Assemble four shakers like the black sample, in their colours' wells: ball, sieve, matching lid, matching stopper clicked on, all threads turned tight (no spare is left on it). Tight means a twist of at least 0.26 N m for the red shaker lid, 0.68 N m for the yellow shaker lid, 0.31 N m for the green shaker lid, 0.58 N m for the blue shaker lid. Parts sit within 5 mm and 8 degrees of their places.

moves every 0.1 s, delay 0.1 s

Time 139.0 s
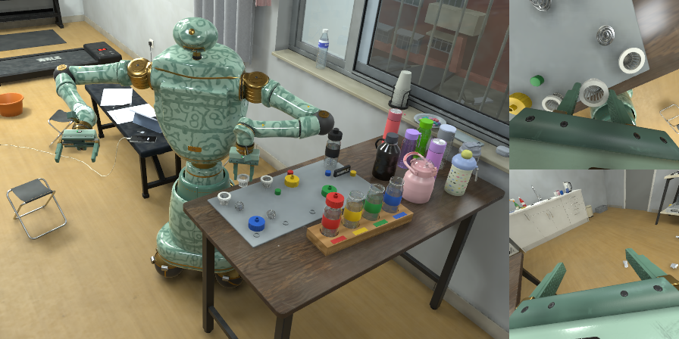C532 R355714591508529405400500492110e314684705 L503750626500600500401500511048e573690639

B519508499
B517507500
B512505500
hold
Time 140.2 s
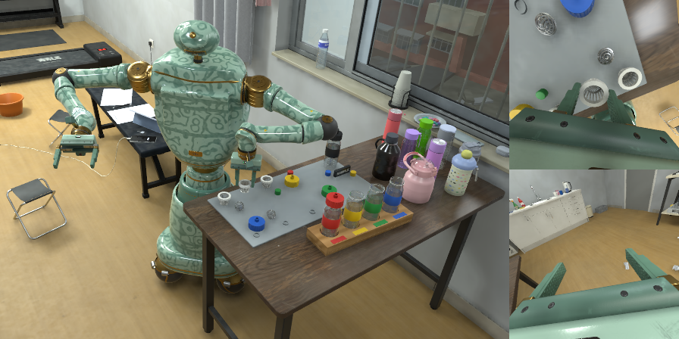C532 R357715583508529405400500492110e316684696 L505750618500600500401500511048e575690630

L535484487
L542481485
L545479483
L547479481
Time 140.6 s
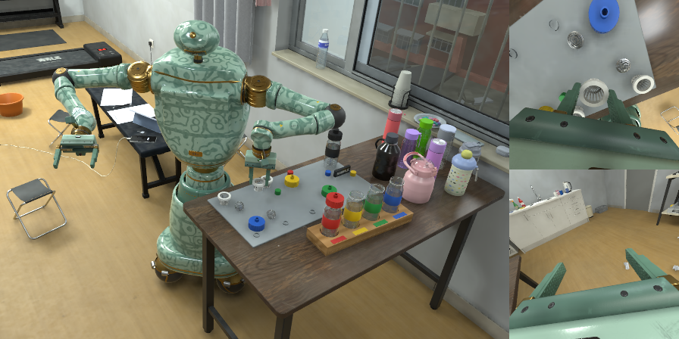C532 R357715583508529405400500492110e316684696 L520743612500600500401500511048e583684641

L548479481
L548479482
L547478482
L547479482
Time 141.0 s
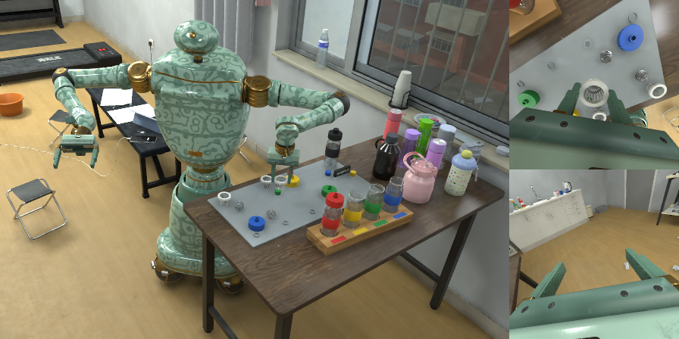C532 R357715583508529405400500492110e316684696 L539734604500600500401500511048e589677655

L547479482
L548479481
L547479481
L547479482
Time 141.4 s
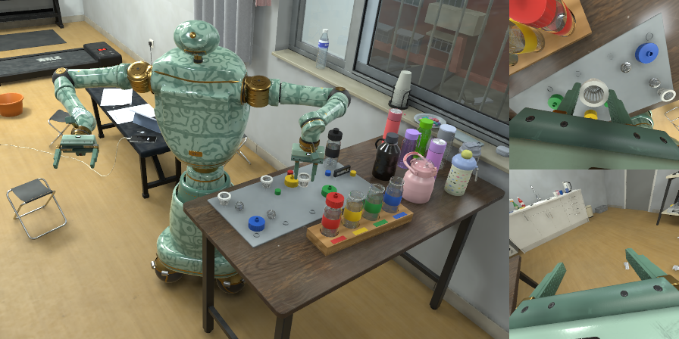C532 R357715583508529405400500492110e316684696 L559726597499600500401499511048e590675661

L547479482
L547479482
L546479481
L546480481
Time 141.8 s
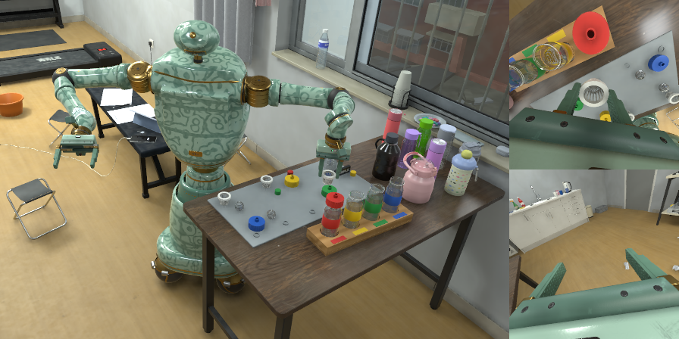C532 R357715583508529405400500492110e316684696 L579717589499600500401499511048e590674660

L547482481500500499500
L545487481
L535506485
L523526491
